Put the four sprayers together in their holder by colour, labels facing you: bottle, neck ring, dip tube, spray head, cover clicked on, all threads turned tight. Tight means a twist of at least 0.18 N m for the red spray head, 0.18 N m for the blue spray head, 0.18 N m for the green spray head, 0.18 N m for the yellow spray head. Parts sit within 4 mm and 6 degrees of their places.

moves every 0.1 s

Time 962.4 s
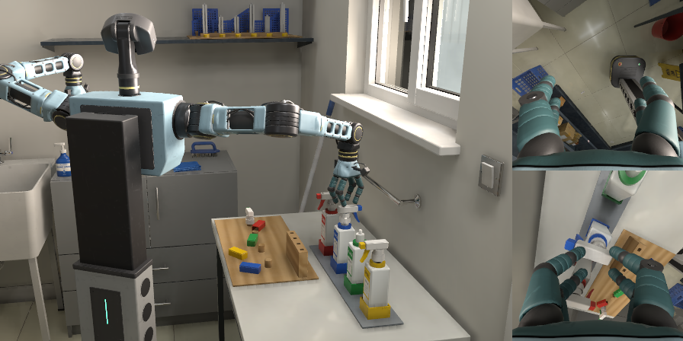C516 R571645669499600500425499434031t519476631i519524631m481524631r481476631e517570619 L327599770500600500595500470112t519566631i519434631m481434631r481566631e285554707

R499500499501427500500
R499502499500433499500
R499506499500443499500
R500512499500457499500t500505500i500495500m500495500r500506500
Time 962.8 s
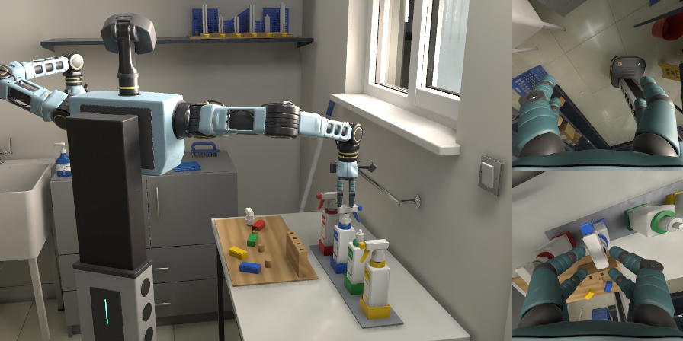C516 R571646669500600500495500400031t519476631i519524631m481524631r481476631e517571618 L327599770500600500595500470112t519566631i519434631m481434631r481566631e285554707

R500516499500471500500
R500515499500483500500t500505500i500495500m500495500
Rt500505500i500495500m500495500r500506500
R499504499501504500500t500505500i500495500m500495500r500506500e500505499
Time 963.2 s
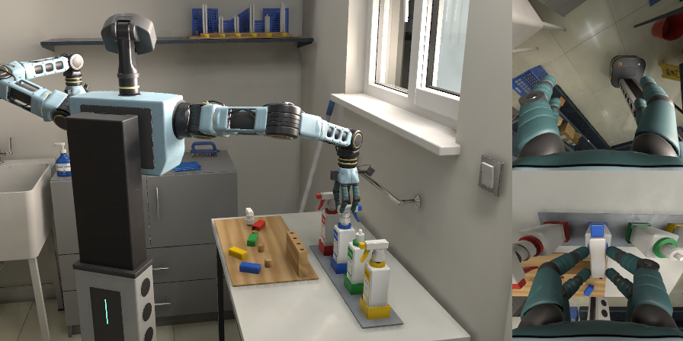C516 R571651669500600500522500402021t519482631i519519631m481519631r481482631e518571620 L327599770500600500595500470112t519566631i519434631m481434631r481566631e285554707

R499502499501518500500t500505500i500499500m500495500r500506500
R499502499500536500500t500506497i500490496m500490496r500510496
R499502499500553500500t500517492i500472486m500472486r500526486
R500502500500565500500t500526485i500459473m500459473r500539473
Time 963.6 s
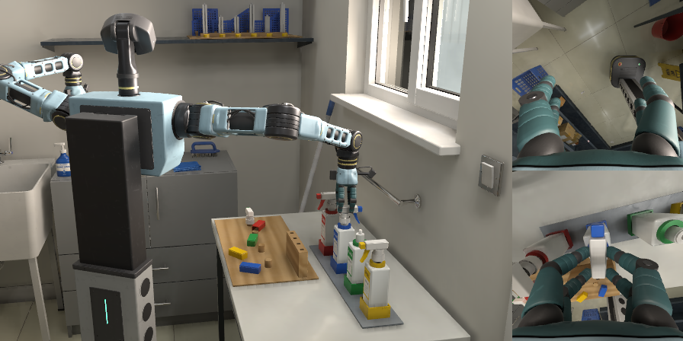C516 R571651669500600500489500401017t519484630i519517631m481518631r481485631e518572619 L327599770500600500595500470112t519566631i519434631m481434631r481566631e285555707

R500501500500571500500t500528484i500457470m500457470r500541470e500500500
R499501500500573500500
R499501499500573500500i500458471
R499501499500573500500
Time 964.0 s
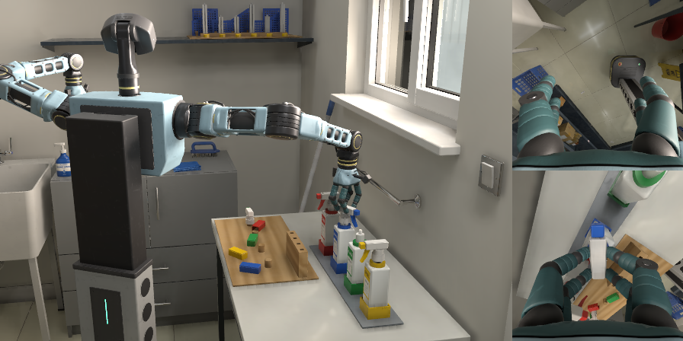C516 R571651669500600500420500441015t519485630i519516631m481517631r481486631e518572619 L327599770500600500595500470112t519566631i519434631m481434631r481566631e285555707

R499501499500573500500
R499501500500573501500e501501501
R500501500500574500500
R500501500500574500500
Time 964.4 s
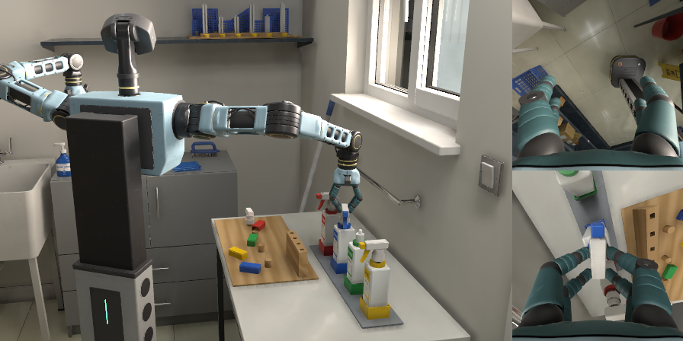C516 R571651669500600500402500521015t519485630i519517631m481517631r481486631e518571620 L327599770500600500595500470112t519566631i519434631m481434631r481566631e285554707

R500501499500574500500
R499501500500568501500
R499501500500558501500e500499501
R499501500500545500500
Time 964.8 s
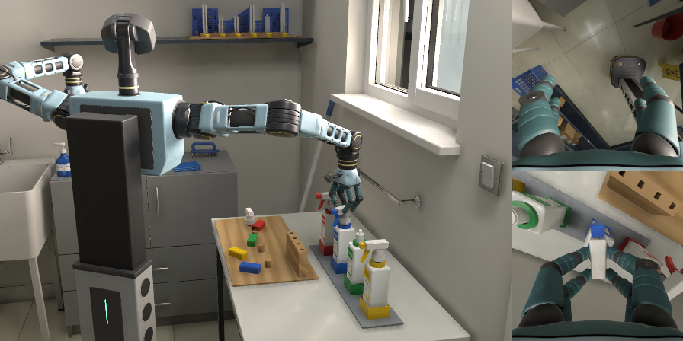C516 R571651669500600500446500584015t519485630i519517631m481517631r481486631e518570620 L327599770500600500595500470112t519566631i519434631m481434631r481566631e285554707

R499501499500534500500
R500501499500525500500
R500501500500519501500
R500501500500514501500
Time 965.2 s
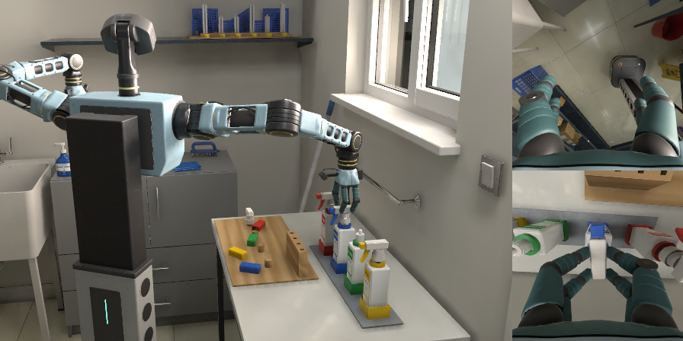C516 R571651669500600500477500597015t519485630i519516631m481517631r481486631e518570620 L327599770500600500595500470112t519566631i519434631m481434631r481566631e285555707

R499501500500511500500
R499501499500509500500
R499501499500508500500
hold
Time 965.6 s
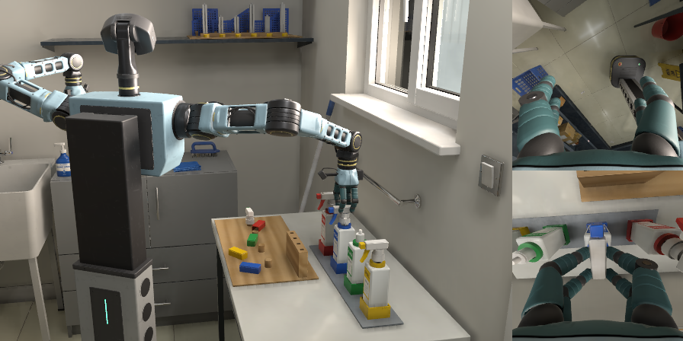C516 R571651669500600500487500599015t519485630i519516631m481517631r481486631e518569620 L327599770500600500595500470112t519566631i519434631m481434631r481566631e285555707

R500501500
hold
hold
R500500499500500500500
hold
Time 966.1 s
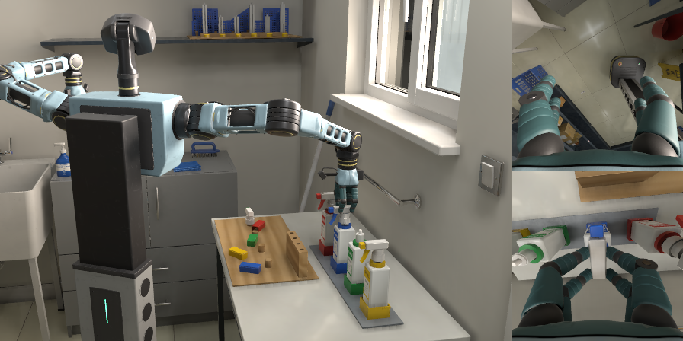C516 R571651669500600500489500599015t519485630i519516631m481517631r481486631e518569621 L327599770500600500595500470112t519566631i519434631m481434631r481566631e285555707

hold
hold
R500500499500500500500
hold
hold
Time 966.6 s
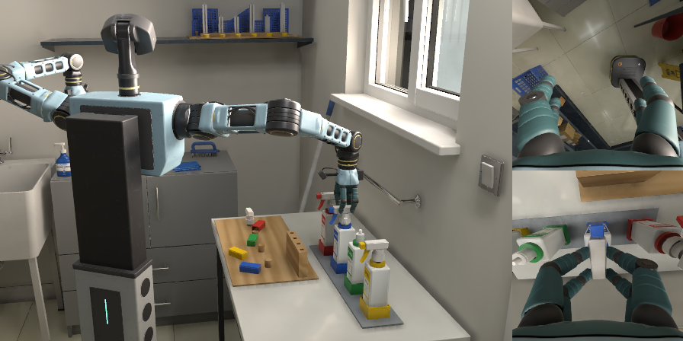C516 R571651669501600500488500599015t519485630i519516631m481517631r481486631e518569620 L327599770500600500595500470112t519566631i519434631m481434631r481566631e285555707

hold
Rt500525486i500460473m500459472r500538473
Rt500513495i500478490m500478490r500521490
Rt500499500i500501500m500501500r500499500
R499500500t500498500i500502500m500502500r500498500
Rt500496500i500504500m500504500r500496500
Rt500494500i500506500m500505500r500492500
Rt500493501i500506500m500506500r500491500
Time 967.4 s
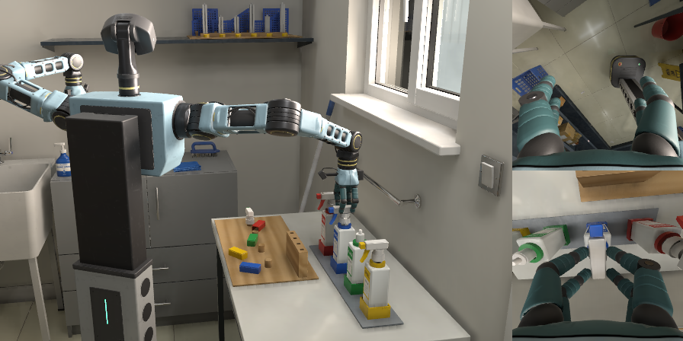C516 R571651669500600500488500599024t519480630i519520631m481521631r481482631e518569620 L327599770500600500595500470112t519566631i519434631m481434631r481566631e285555707

Ri500504500m500503500r500494500
Rt500498500
R499492499500502500500
R498481500t500501500
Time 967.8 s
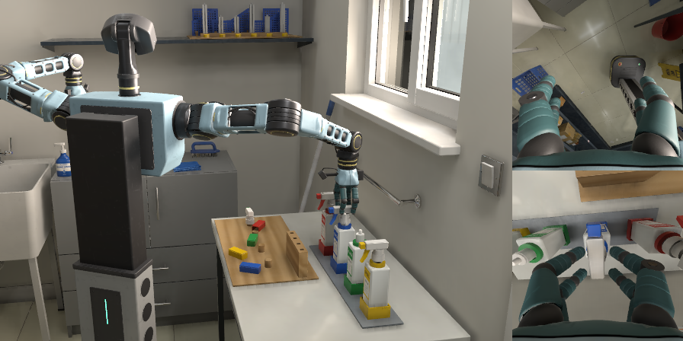C516 R571651669500600500488500599032t519476631i519524631m481525631r481476631e518569620 L327599770500600500595500470112t519566631i519434631m481434631r481566631e285555707

R495465505500500501500
R490451511500496500500t500498500i500502500m500501500r500498500
R481448521500490500500t500497500i500503500m500502500r500497500
R472457531500484500500
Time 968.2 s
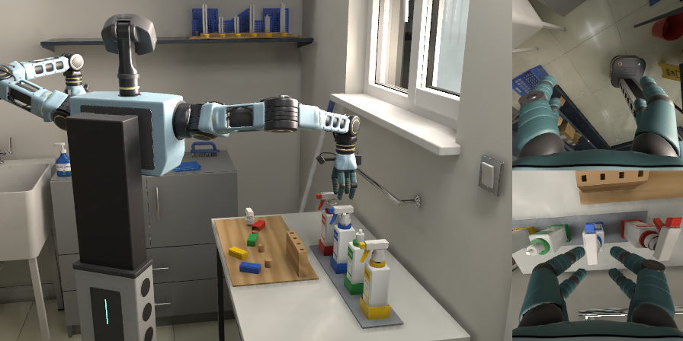C516 R568637672500600500485500599035t519475631i519525631m481525631r481474631e516566618 L327599770500600500595500470112t519566631i519434631m481434631r481566631e285555707

R463475543499478501500m500502500e506504508
R456494553499474501500e512510516
R452512558499472500500e516514523
R450524559499471500500
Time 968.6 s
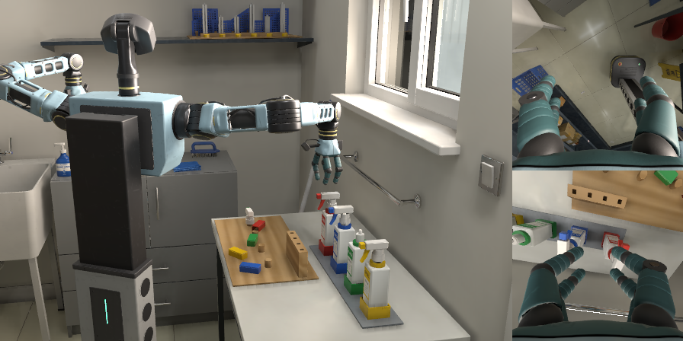C516 R555633689501600498459502591037t519473631i519527631m481527631r481473631e519569623 L327599770500600500595500470112t519566631i519434631m481434631r481566631e285555707

R450531558499471501500
R451534557499471501500
R451535556500472501500
R452536556500472501500
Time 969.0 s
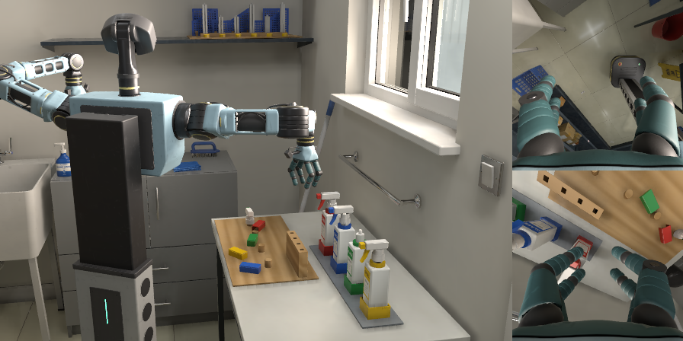C516 R539644709501600497431503572037t519473631i519527631m481527631r481473631e526576636 L327599770500600500595500470112t519566631i519434631m481434631r481566631e285555707

R451535556500472501500
R452535556499472501500
R452534557499472501500
R452534557500472501500
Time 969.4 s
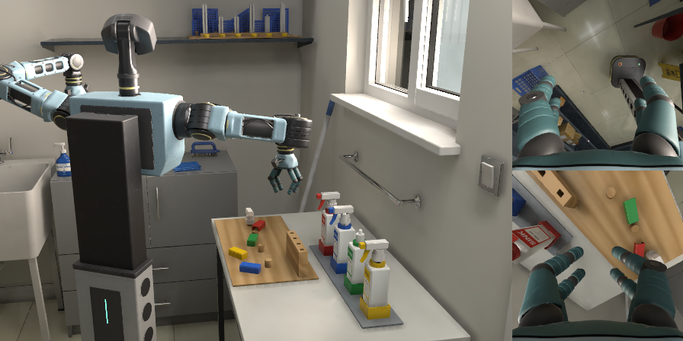C516 R523656729501600495411503545037t519473631i519527631m481527631r481473631e528588656 L327599770500600500595500470112t519566631i519434631m481434631r481566631e285555707

R451534557500472501500e486531564
R451534556500472501500e480527564
R452533557500472501500
R452533557500472501500
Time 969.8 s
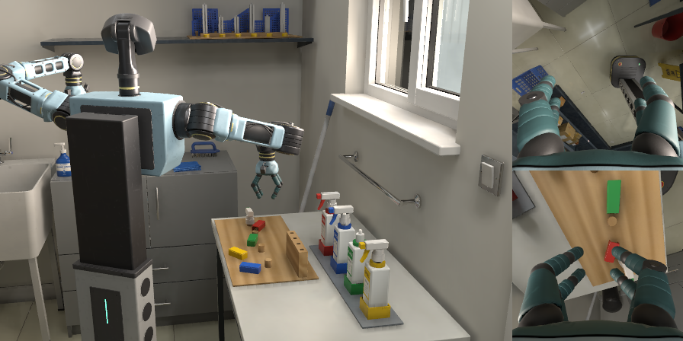C516 R507668749500600494401501514037t519473631i519527631m481527631r481473631e523598678 L327599770500600500595500470112t519566631i519434631m481434631r481566631e285555707

R456531553500474501500
R461526546500477500500
R473519533500483500500
R484510519501490500500
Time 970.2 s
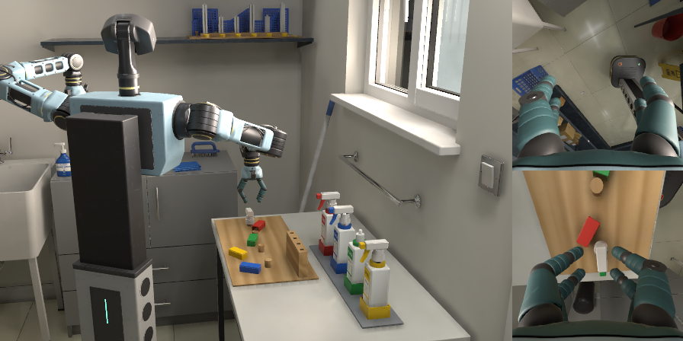C516 R493677765501600493401500486037t519473631i519527631m481527631r481473631e510604696 L327599771500600500595500470112t519566631i519434631m481434631r481566631e285555707

R494505508
R499501501501498500500
hold
R501500499
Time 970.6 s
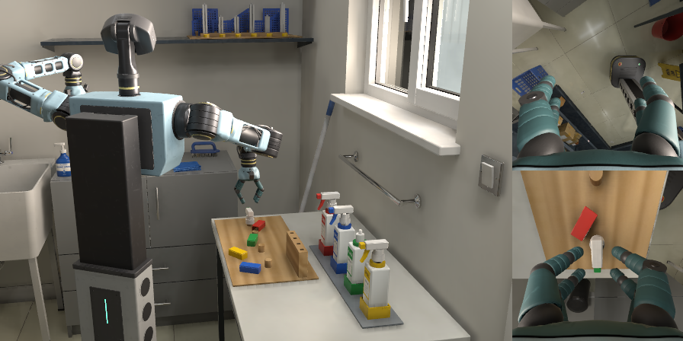C516 R491679768501600493402500482037t519473631i519527631m481527631r481473631e508605699 L327599770500600500595500470112t519566631i519434631m481434631r481566631e285555707

hold
hold
hold
hold
hold
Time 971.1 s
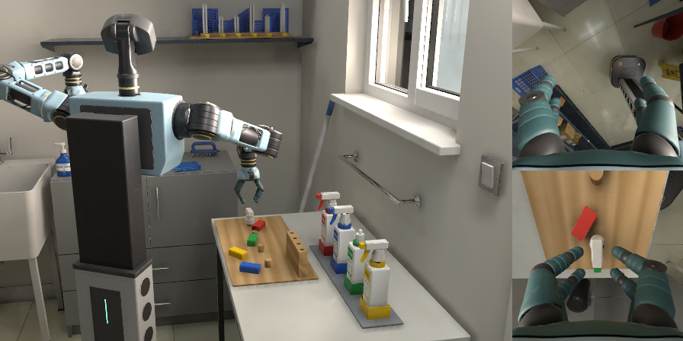C516 R491679768501600493402500481037t519473631i519527631m481527631r481473631e508605699 L327599770500600500595500470112t519566631i519434631m481434631r481566631e285555707

hold
R501500499
R502500498
hold
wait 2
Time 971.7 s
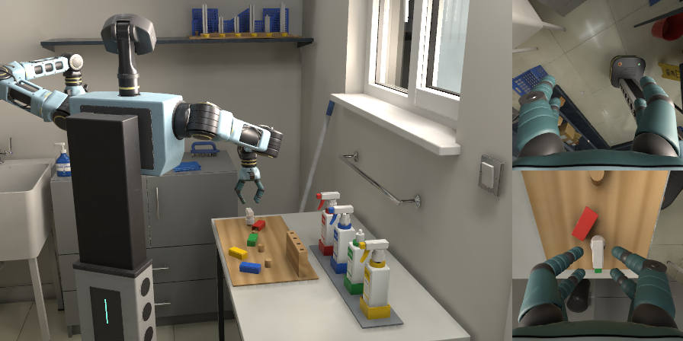C516 R491679768501600493402500482037t519473631i519527631m481527631r481473631e508605699 L327599770500600500595500470112t519566631i519434631m481434631r481566631e285555707

R501507499499500500500
R501515499498500500500
R500525498
R501528498
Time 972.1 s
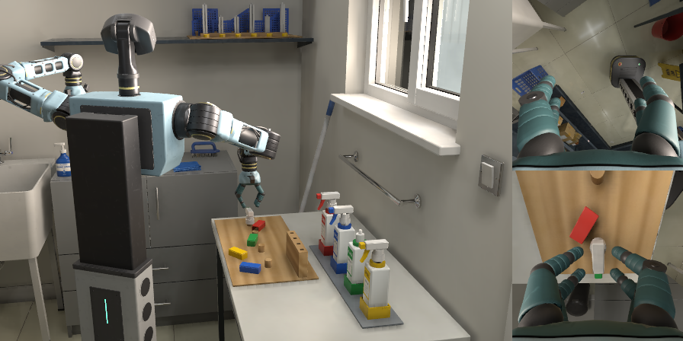C516 R492684767501600491402500481037t519473631i519527631m481527631r481473631e506607700 L327599770500600500595500470112t519566631i519434631m481434631r481566631e285555707

R501526497
R501520497500500500500
R500511498
R500505498
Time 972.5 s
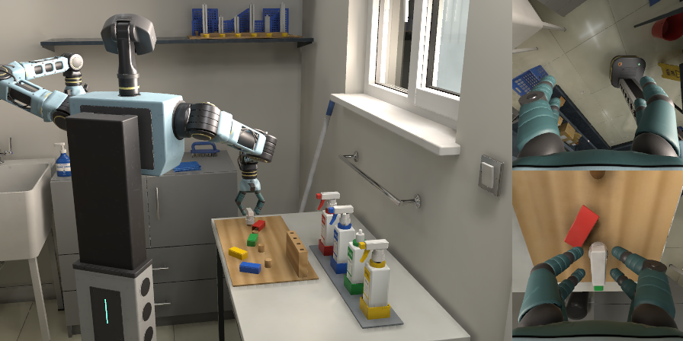C516 R492691767501600491402500481037t519473631i519527631m481527631r481473631e503609701 L327599770500600500595500470112t519566631i519434631m481434631r481566631e285555707

hold
Rt500504500i500495500m500495500r500505500
hold
R501500499t500504500m500495500r500505500
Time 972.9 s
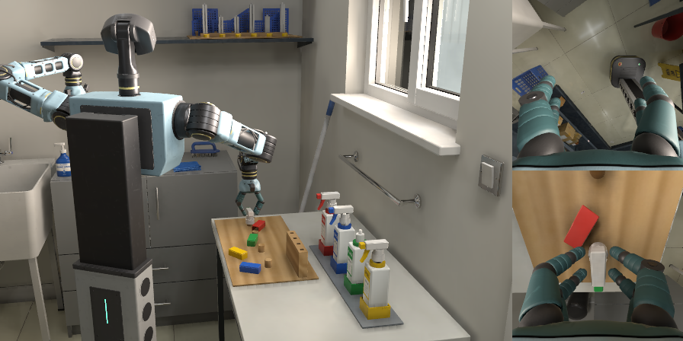C516 R492691767501600491402500481031t519477631i519523631m481523631r481476631e503610701 L327599770500600500595500470112t519566631i519434631m481434631r481566631e285555707

Rt500504500i500495500m500495500r500505500
R500500499t500504500i500496500m500495500r500505500
Rt500504500i500496500m500495500r500505500
Rt500504500i500496500m500495500r500505500
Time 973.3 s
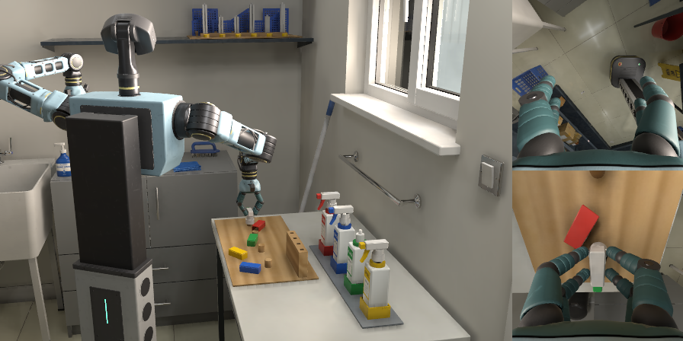C516 R492691767501600491402500482022t519481631i519519631m481518631r481481631e503610701 L327599770500600500595500470112t519566631i519434631m481434631r481566631e285555707

Rt500504500i500496500m500495500r500505500
Rt500504500i500495500m500499500r500500499
Rt500505498i500491497m500490496r500510496
Rt500516492i500474487m500473486r500527486
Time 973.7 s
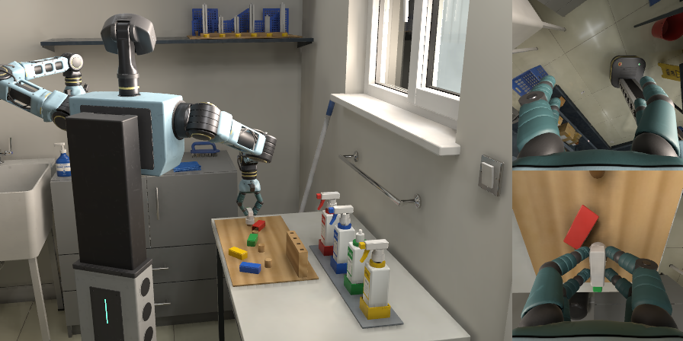C516 R492691767501600491402500482018t519483631i519517631m481517631r481483631e503610701 L327599770500600500595500470112t519566631i519434631m481434631r481566631e285555707

Rt500526485i500461474m500460473r500540474
Rt500528484i500459471m500458470r500542471
Rt500526485
Rr500540472
hold
Rt500526486
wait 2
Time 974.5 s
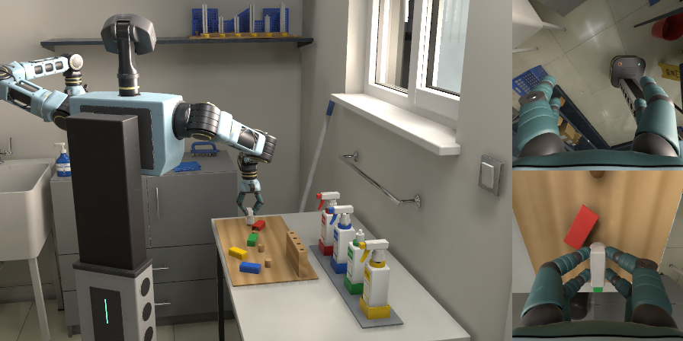C516 R492691767501600491402500482015t519485629i519516631m481516631r481485630e503610701 L327599770500600500595500470112t519566631i519434631m481434631r481566631e285555707

R501489498
R501476498
R503457495500499500500
R506443490500497500500
